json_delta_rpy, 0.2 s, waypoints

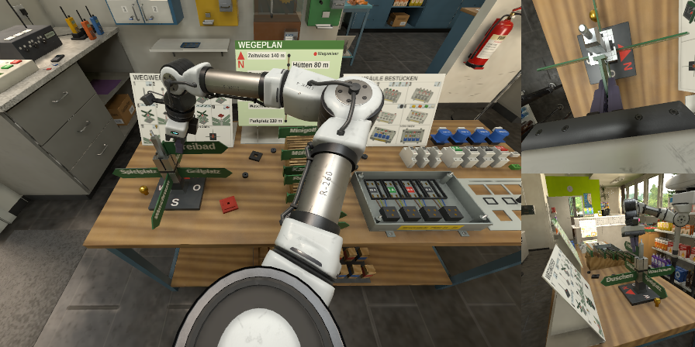R 713 235 1038, 1 29 -96, 100 -1 0, 3. Base. Camera 247 -1 1462, 65 -1 -76, -2 -100 0

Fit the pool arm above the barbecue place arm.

{"arm": {"position": {"x": 0.0, "y": 0.0, "z": -4.0}, "grip": 0.00}, "base": {"forward": -0.2, "left": -0.4, "turn_left": 0.0}}
